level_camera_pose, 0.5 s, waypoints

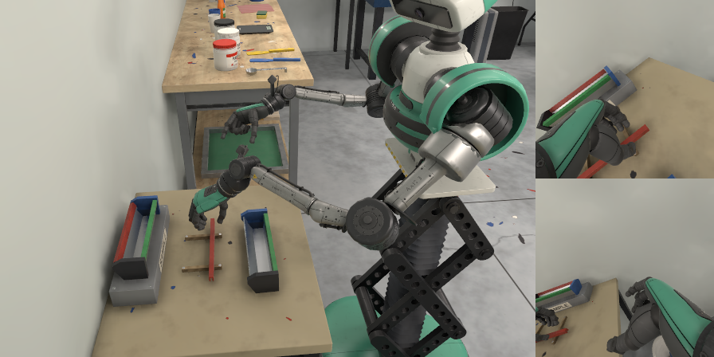R -104 672 1269, -27 56 -78, -94 1 34, 57, tips 14 -2 125, 15 95 126, 6 44 74, -10 40 66, -22 39 59. L -162 757 966, 2 99 14, 100 -1 -6, 27, tips 15 -26 124, 21 -68 125, 4 -68 125, -13 -68 122, -27 -70 110. Base. Camera 813, -1 55 84, 100 2 0
R474668567473556422406501534057t500500500i500500500m500500500r500500500l500500500 L460689491502599514600499494027t500500500i500500500m500500500r500500500l500500500 B500500500

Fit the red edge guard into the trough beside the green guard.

Rl501500500 L460696491501599513600500494013t500492500i500510500m500507500r500509500l500510500
